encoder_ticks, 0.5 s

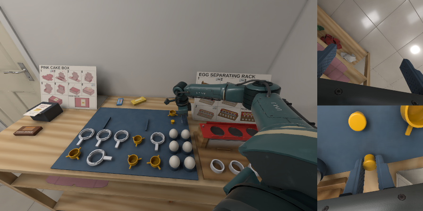R joints 82 61 -97 82 -98 85 -32, 470 -434 37, -12 -16 -98, 82 -58 -1, 20. L joints 45 103 -38 113 102 -94 15, 314 474 207, 0 0 -100, 0 100 0, 110. Torso joints 385. Base. Head -31 35. Camera 105 -45 510, 70 -41 -58, -51 -86 0
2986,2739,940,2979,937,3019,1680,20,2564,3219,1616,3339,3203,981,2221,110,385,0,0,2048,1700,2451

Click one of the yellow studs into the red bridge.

3075,2916,986,3104,946,3140,1610,10,2564,3219,1616,3339,3203,981,2221,110,385,0,0,2048,1701,2451
